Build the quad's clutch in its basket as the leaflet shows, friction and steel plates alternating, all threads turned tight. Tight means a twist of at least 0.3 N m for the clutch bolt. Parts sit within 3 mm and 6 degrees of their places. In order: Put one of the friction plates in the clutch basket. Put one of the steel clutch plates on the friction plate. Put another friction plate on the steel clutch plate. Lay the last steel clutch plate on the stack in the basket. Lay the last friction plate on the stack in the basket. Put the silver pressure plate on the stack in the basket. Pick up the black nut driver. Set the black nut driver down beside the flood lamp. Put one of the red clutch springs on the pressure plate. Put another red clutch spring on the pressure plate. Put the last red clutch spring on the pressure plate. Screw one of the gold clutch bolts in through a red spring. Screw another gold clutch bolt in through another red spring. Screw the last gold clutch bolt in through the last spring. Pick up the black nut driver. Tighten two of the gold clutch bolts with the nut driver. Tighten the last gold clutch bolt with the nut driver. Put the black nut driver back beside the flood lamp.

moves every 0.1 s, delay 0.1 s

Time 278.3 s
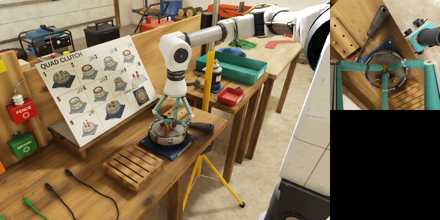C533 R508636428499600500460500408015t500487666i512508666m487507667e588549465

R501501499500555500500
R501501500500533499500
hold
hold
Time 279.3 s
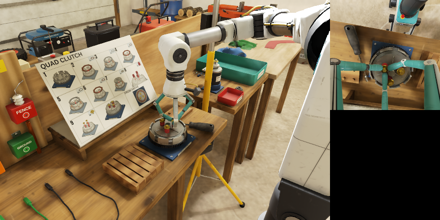C533 R508635428500600500416500446015t500487666i511508666m487507667e587549465

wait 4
R501500499500496500500t500503499i497497498m504497498
R502501499500489501500t500501500i499499500m501499500
R502501500500469501500t500499500i501500500m499500500
R501500500500447500500t500498500i501501500m499501500
R501499499500429500500t500497501i502501500m498501500
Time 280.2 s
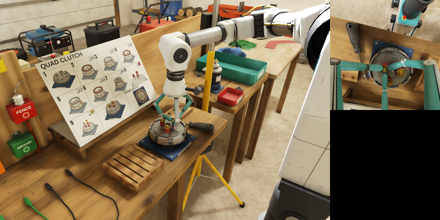C533 R508636428499600500422499437016t500487666i512508667m486507667e588549465

R500499498500421500500t500498500e500493501
R500500497500418500500m499503501
R499500498500418500500t500499500i501501500
R500500498500417500500t500498501i502500500
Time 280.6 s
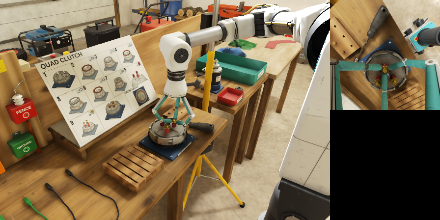C533 R508636428499600500490500400020t500484666i514509667m485508667e588548465

R500499499500421500500t500501502i499498501m502499501e500494501
R502500498500442500500t500504501i497497500m505501501
R502500498501466500500m504501502
Rt500501499i498499499m502499499
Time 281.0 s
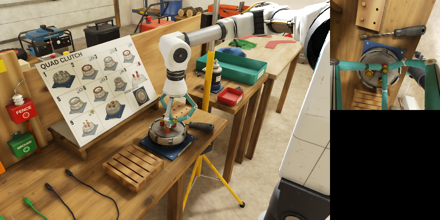C533 R508636428500600499571499430018t500485668i513508667m486507667e587546466

R500500498500499500500t500502498i496498498m504498497
R501500498500520500500t500502498
R500500499500541500500t500504498i495497498m505498497
R500500499500558500500t500503499m505498498
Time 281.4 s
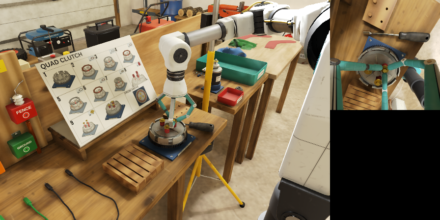C533 R508636428500600499569500428016t500486666i513507667m487507667e587546465

R500500499500566500500e503505499
R500500499500569500500
R500501499500570499500i495500498m501492497
R499501499501570499500
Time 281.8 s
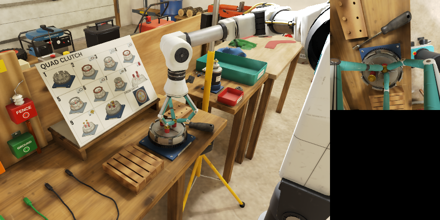C533 R509636428499600499517499402015t500487666i512506667m489511668e588547465

R499501499500570499500e501505499
R500501499500570499500
R500501500500567500500
R500501500500549500500
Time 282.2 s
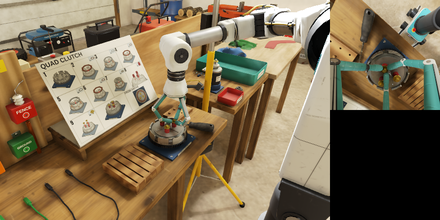C533 R508636428499600500446499416015t500487665i512506667m489510667e588549465

R501501501500529500500t500503499m501491496
hold
R501501501500505499500i498500500m500490497
hold
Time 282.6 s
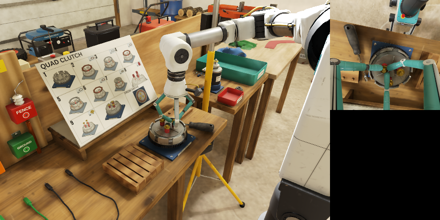C533 R508636427499600500416499446014t500487665i511506666m491511667e588550465

hold
hold
R500499499500500500500
hold
hold
